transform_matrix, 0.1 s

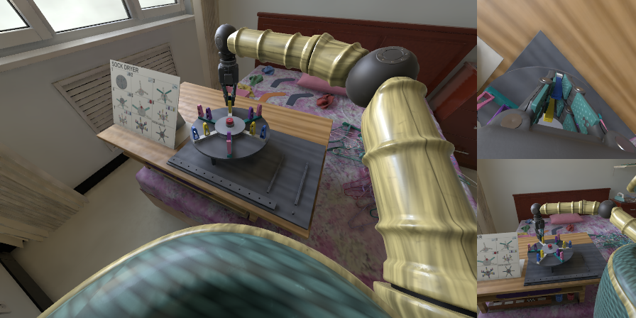R 747 328 139, 0 0 -100, 41 -91 0, 13. Camera 121 29 525, 60 25 -76, 38 -93 0
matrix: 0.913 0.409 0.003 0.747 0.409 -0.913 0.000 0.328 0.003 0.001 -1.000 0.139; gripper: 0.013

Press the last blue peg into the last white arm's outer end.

matrix: 0.912 0.410 0.002 0.747 0.410 -0.912 -0.002 0.328 0.001 0.003 -1.000 0.132; gripper: 0.000
